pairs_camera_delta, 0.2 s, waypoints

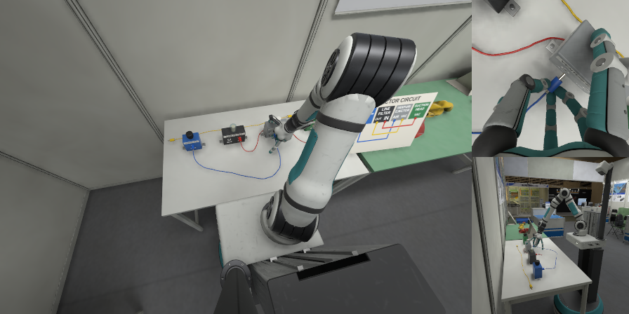R 226 -114 904, -21 18 96, 98 7 20, 10, tips 0 -12 145, 94 -31 143, 8 12 146, -6 11 145, -88 -29 145. Base. Camera 777, 0 -51 -86

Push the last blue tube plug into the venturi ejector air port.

position x=+0 y=+1 z=+6 rotation rx=-9.1 ry=+1.7 rz=-0.9 grip=+2 thumb thumb_x=+0 thumb_y=+29 thumb_z=-23 index index_x=-1 index_y=+0 index_z=+1 middle middle_x=-17 middle_y=-24 middle_z=-21 ring ring_x=+13 ring_y=-21 ring_z=-18 little little_x=+0 little_y=+0 little_z=+0 | base forward=+0 left=+0 turn_left=+0.0
